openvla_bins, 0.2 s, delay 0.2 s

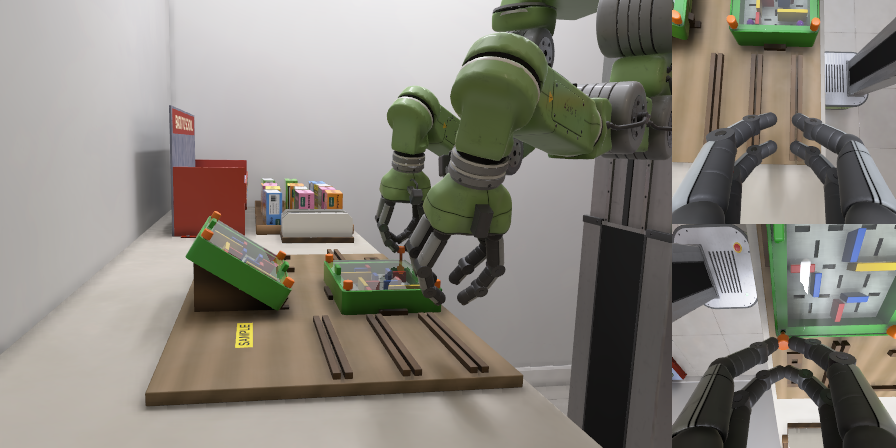R 123 34 1076, -6 92 39, -99 0 -15, 8, tips 18 -12 146, 18 12 147, -18 5 145, -18 -5 145. L 137 74 672, -8 83 55, 99 0 15, 16, tips 18 16 146, 18 -16 146, -18 -16 146, -18 15 147. Base. Camera 277, 2 -99 -15

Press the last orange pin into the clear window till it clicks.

128 130 129 128 128 128 0 128 128 128 128 128 128 128 128 128 128 128 128 128 128 128 128 128 128 31 128 128 128 128 128 128 128 128 128 128 128 128 128 128 128
